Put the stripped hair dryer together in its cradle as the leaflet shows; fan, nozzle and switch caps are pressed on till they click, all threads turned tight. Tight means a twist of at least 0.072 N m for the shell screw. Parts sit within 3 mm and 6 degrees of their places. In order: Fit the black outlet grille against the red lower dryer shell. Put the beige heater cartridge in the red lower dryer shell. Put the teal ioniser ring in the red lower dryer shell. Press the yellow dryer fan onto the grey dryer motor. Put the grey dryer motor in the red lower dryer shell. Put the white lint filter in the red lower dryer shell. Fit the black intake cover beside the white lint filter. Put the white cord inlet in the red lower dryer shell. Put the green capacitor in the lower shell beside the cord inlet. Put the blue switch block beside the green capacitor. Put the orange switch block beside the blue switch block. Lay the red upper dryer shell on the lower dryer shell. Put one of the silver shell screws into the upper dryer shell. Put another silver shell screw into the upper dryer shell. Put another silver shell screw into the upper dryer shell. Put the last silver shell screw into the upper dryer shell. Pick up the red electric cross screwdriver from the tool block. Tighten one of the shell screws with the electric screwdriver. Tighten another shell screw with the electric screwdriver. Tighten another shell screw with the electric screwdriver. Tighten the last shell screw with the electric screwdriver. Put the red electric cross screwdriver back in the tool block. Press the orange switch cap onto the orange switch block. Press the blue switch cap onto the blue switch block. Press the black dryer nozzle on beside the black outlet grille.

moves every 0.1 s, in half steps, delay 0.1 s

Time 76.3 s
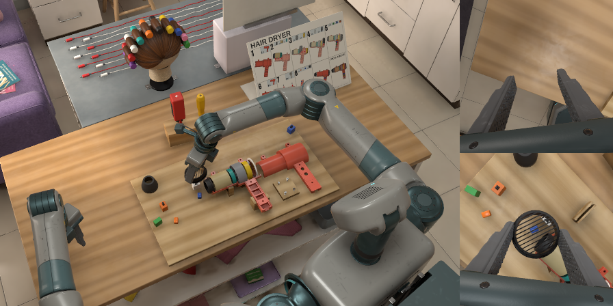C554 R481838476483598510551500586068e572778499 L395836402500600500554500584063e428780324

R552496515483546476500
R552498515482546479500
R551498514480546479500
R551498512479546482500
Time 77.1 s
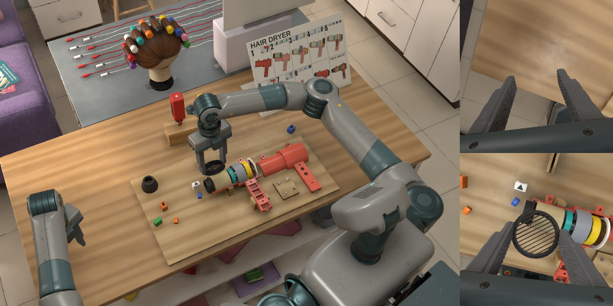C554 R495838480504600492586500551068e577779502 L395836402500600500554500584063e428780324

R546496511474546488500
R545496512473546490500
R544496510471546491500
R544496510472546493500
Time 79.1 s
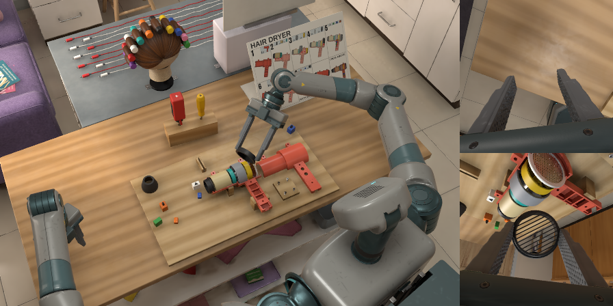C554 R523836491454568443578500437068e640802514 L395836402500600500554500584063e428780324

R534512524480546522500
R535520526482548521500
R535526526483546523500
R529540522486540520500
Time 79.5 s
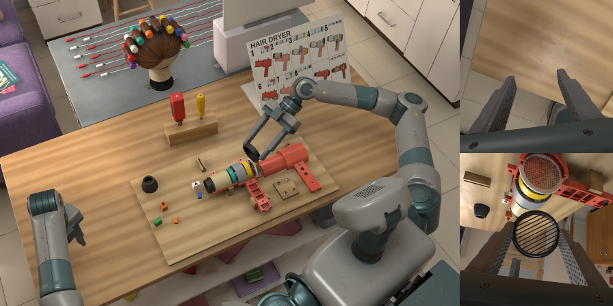C554 R528838495434557451560500420068e658808510 L395836402500600500554500584063e428780324

R525556517489530517500
R516570509493520511500
R508576506e520534484
R505572502
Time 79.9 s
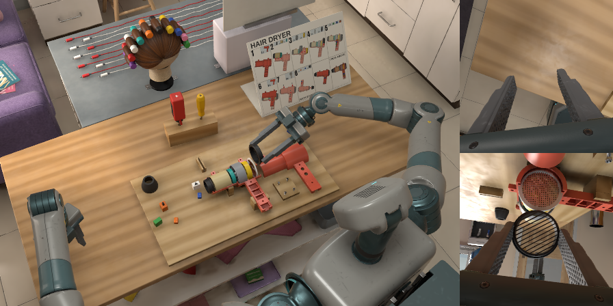C554 R531846497422548459546500411068e667814505 L395836402500600500554500584063e428780324

R503564501
R502544499
R501524497
hold
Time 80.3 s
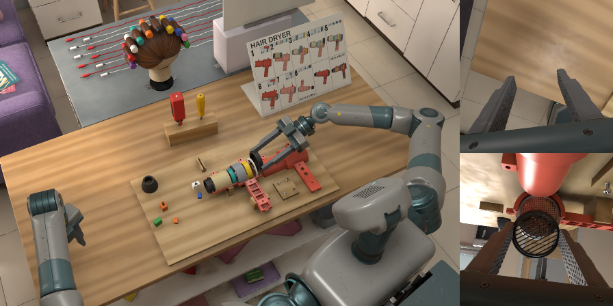C554 R531856498421547460545499411068e667817505 L395836402500600500554500584063e428780324

hold
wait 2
R502498499
R502500499
R502506499
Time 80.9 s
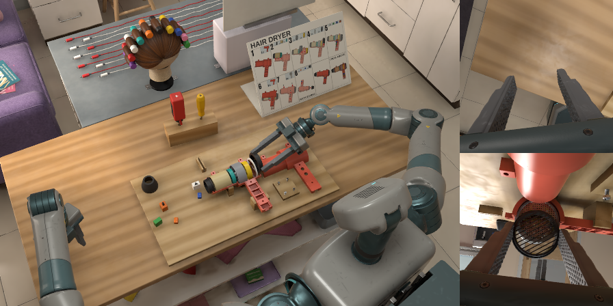C554 R531857497421547460545500411068e667817505 L395836402500600500554500584063e428780324

R501514497
R501520497501502502500
R502524499
R502524499
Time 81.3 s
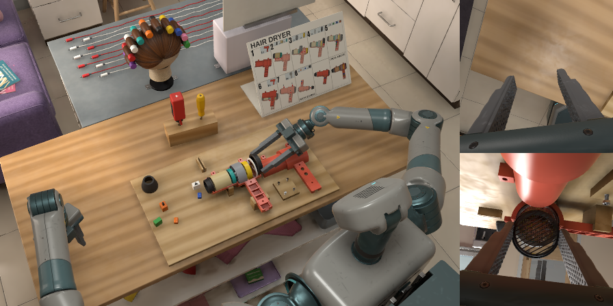C554 R531859497421547460545500411068e667819504 L395836402500600500554500584063e428780324

R502522499
R502516499
hold
hold
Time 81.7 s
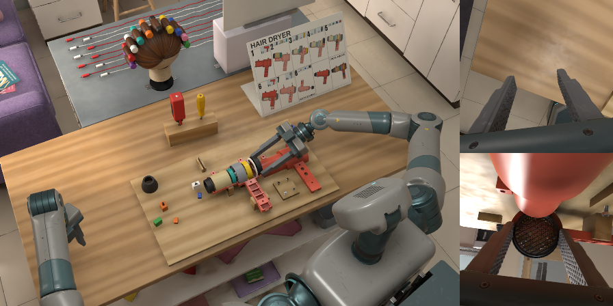C554 R531863497421547461544500410068e667820504 L395836402500600500554500584063e428780324

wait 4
R501498497
hold
hold
R501498497500500500513
hold
hold
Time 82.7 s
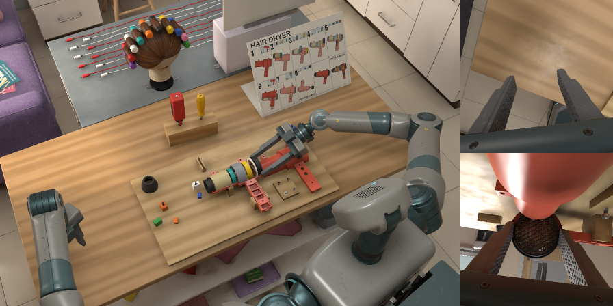C554 R531863497421547461544500410081e667820504 L395836402500600500554500584063e428780324

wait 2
R502496499
R507484502
R518464509
R521434512503504497494
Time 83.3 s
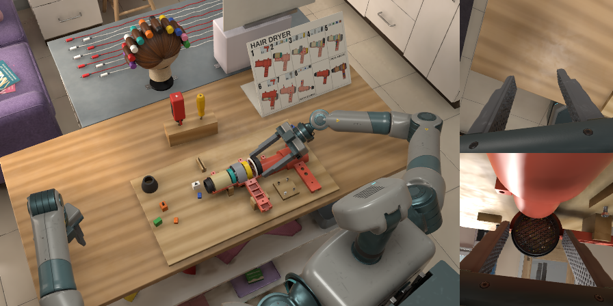C554 R532861497421547461544500410081e668819504 L395836402500600500554500584063e428780324

R515400512504510492500
R496376506506520487491
R475366500507528483500
R456378496509536478496
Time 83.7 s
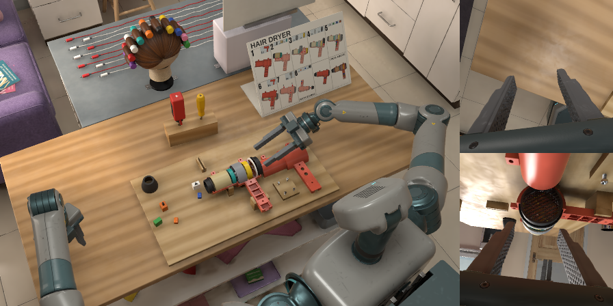C554 R532845499421552468537500407065e670809506 L395836402500600500554500584063e428780324

R447400493508540474500
R442430491507544472500
R442458491505546471500
R442480493505548471496e389450533
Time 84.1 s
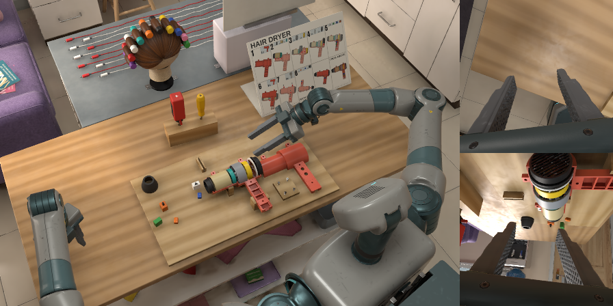C554 R524833498425564487517500401061e659797511 L395836402500600500554500584063e428780324

R442492493502548470500e375454530
R442498493502548470500
R444500490500548470500
R444500490498548469496
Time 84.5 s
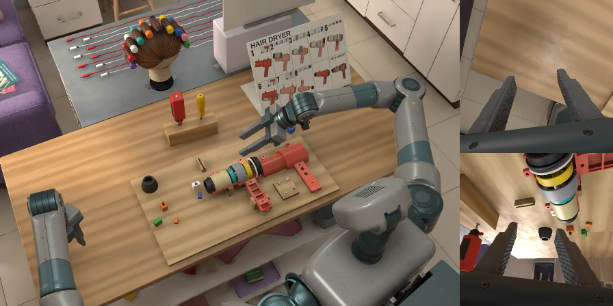C554 R515833497435576505493500400057e640790515 L395836402500600500554500584063e428780324

R445502488496548470500
R447502487494546470500
R448502485492546471500
R450502484490546472496
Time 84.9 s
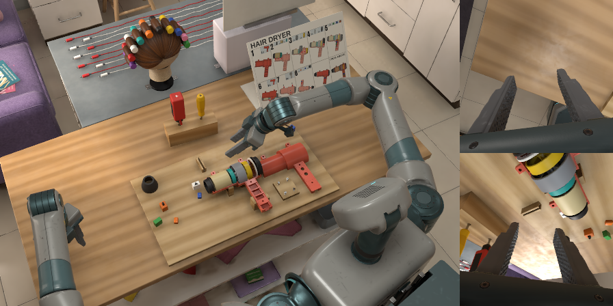C554 R506833495450585516469500405053e618785515 L395836402500600500554500584063e428780324

R449502482488546472500
R449502482486546473500
R448500480484546474500
R448500478484546474497e376470455
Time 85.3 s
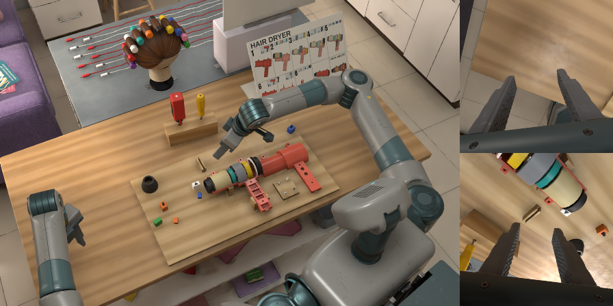C554 R498834492468593519447499415049e598780511 L395836402500600500554500584063e428780324

R448500478482546474500e381478451
R447504476481546477500e388486448
R447514476479546478500
R446534474478544480500
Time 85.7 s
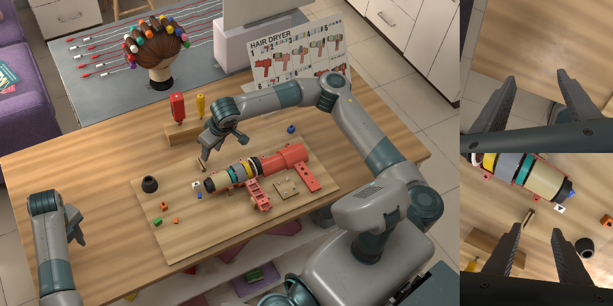C554 R489835489485598515428500431046e581778504 L395836402500600500554500584063e428780324

R445558475476544481500
R447584476478542485497
R451608477478540486500
R464610481484532491500
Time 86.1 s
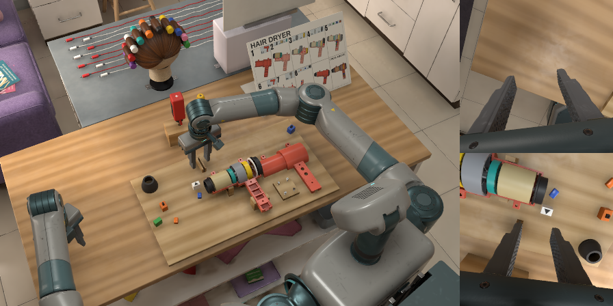C554 R481846486497600505414500449043e567784496 L395836402500600500554500584063e428780324

R478598486490520495500
R489570493
R497540497498504501500
hold
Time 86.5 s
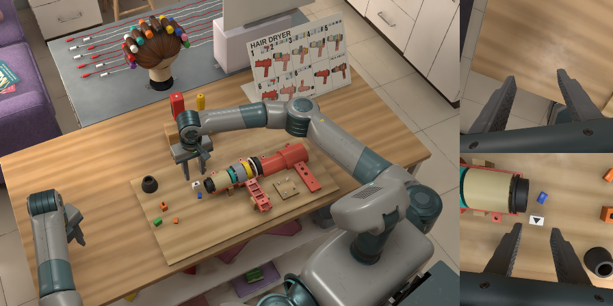C554 R477859484500600500410500457043e563791492 L395836402500600500554500584063e428780324

hold
hold
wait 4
R504498501
hold
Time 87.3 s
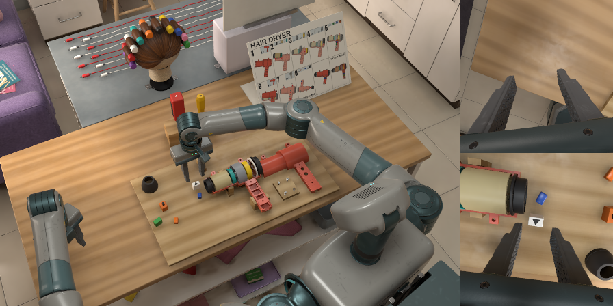C554 R477860484500600500410500457043e563792492 L395836402500600500554500584063e428780324

hold
R504512501
R505528502
R507546502
R505556502
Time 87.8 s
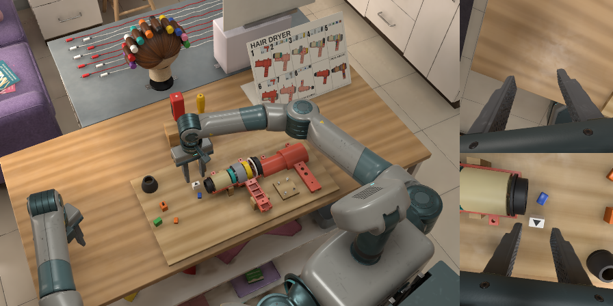C554 R478863484500600500410500457043e563794492 L395836402500600500554500584063e428780324

R505554502
R504544501
R504528499
hold
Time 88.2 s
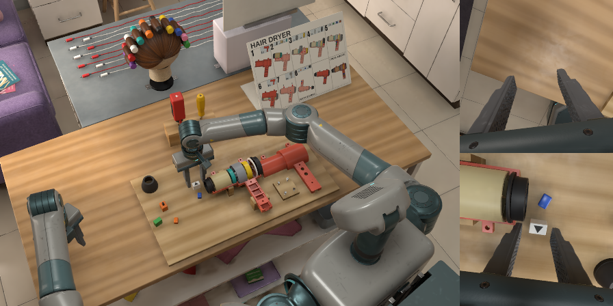C554 R478871485500600500410500457043e563798492 L395836402500600500554500584063e428780324

hold
hold
R502500499500500500475
hold
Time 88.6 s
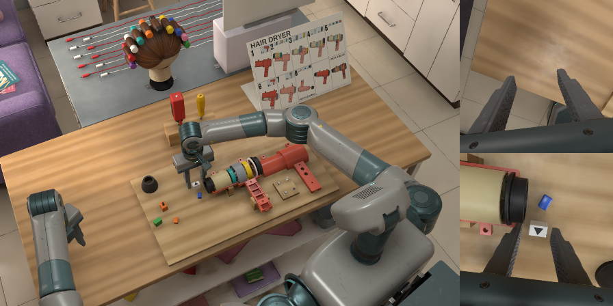C554 R478871485500600500410500457025e563799492 L395836402500600500554500584063e428780324

hold
hold
R504498499500500500493
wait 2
R503474501
R504446501
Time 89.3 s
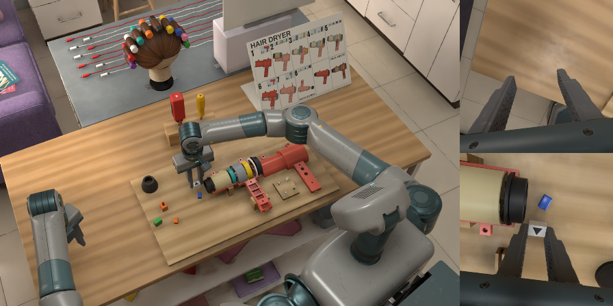C554 R478871485500600500410500457025e563798492 L395836402500600500554500584063e428780324

R504406501501498502500
R506376498
R507356495498496501500
R507346495497494499500
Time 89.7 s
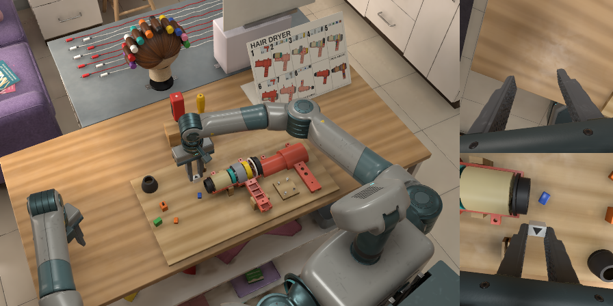C554 R478855485499600501410500456025e564790493 L395836402500600500554500584063e428780324

R507342495499492498500
R509342497500490500500
R515348495500482500500
R524360489500472500500
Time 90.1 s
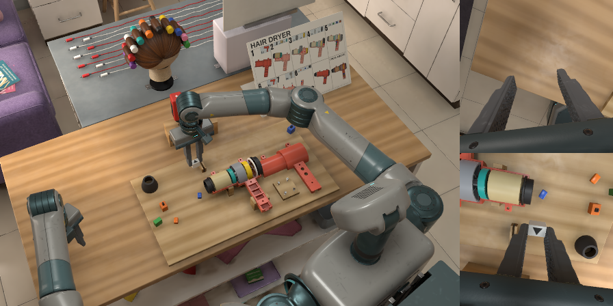C554 R479832484500600500413500451025e564776493 L395836402500600500554500584063e428780324

R531394487500460500500
R536430483500452500500e515454505
R538464482500448500500e526464512
R539482484500448500500e529474515
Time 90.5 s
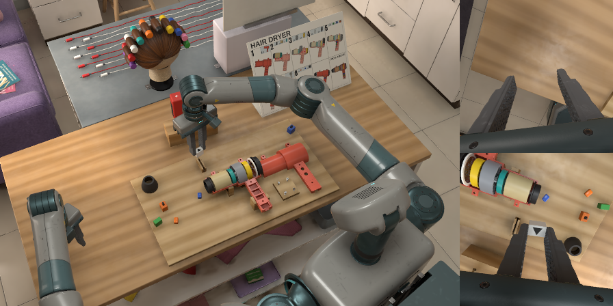C554 R483819482499600500426500433025e567768494 L395836402500600500554500584063e428780324

R541494483499446498500
R541496483499446498500
R540498482499446498500
R538498482500446500500
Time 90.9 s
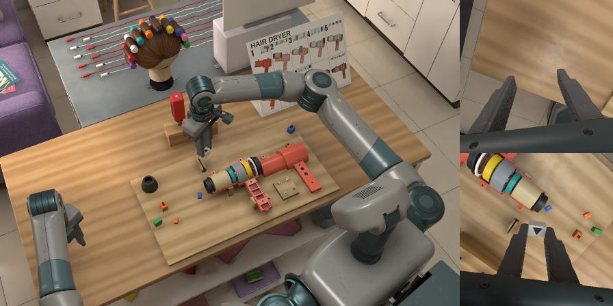C554 R489818480500600500447500415025e571766496 L395836402500600500554500584063e428780324

R540498482500446500500
R541498483500446500500
R540498482500446500500
R538498482500446500500
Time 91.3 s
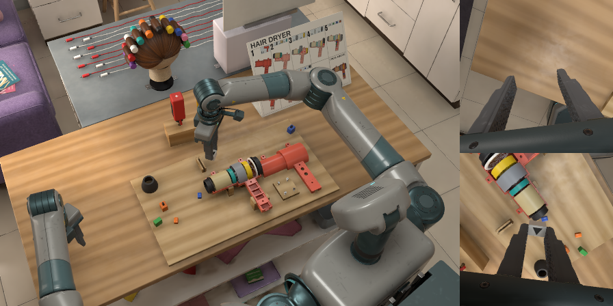C554 R494818477500600501473501404025e576767499 L395836402500600500554500584063e428780324

R538498482500446500500e526488512
R538498482499446498500e525484510
R541498483499446498500e525484510
R540498482497446499500e523494511
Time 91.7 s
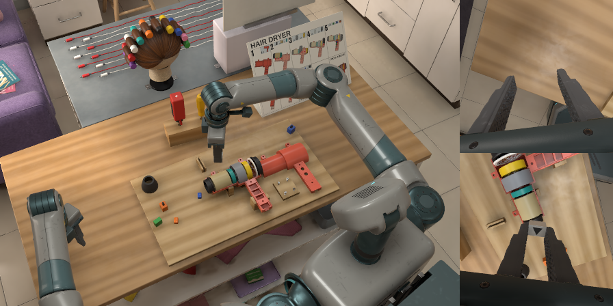C554 R500818474500600501502501400025e580765501 L395836402500600500554500584063e428780324

R540500482498446501500
R540498482498446501500
R540498482500446500500
R540498482500446500500
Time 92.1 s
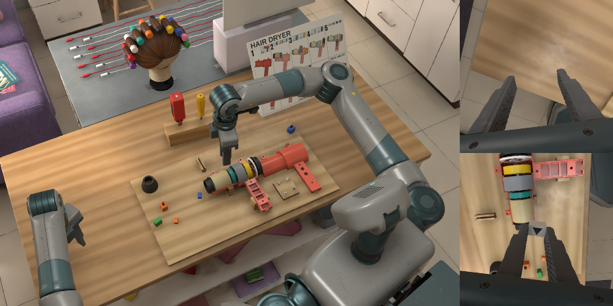C554 R505818472499600500530500405025e584765503 L395836402500600500554500584063e428780324

R538498482500446500500
R538498482500446500500
R538498482500446500500
R541498483500446500500
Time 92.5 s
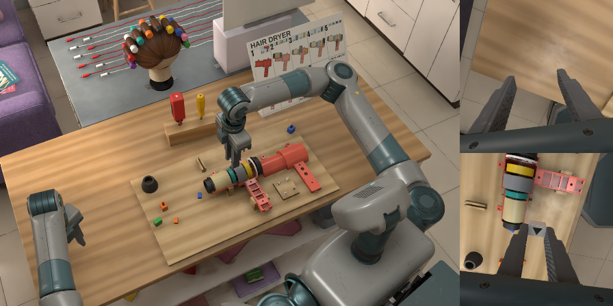C554 R511818469499600500555501417025e587766505 L395836402500600500554500584063e428780324

R541498483499446498500
R540498482499446498500e520496508
R538498482500446500500e523478505
R538498482500446500500e525478506
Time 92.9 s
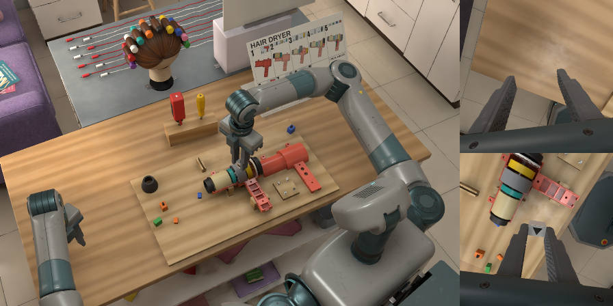C554 R516818467500600500577500436025e590766506 L395836402500600500554500584063e428780324

R540498482500446500500
R540500482500446500500
R538504482500446500500
R539510484500446500500
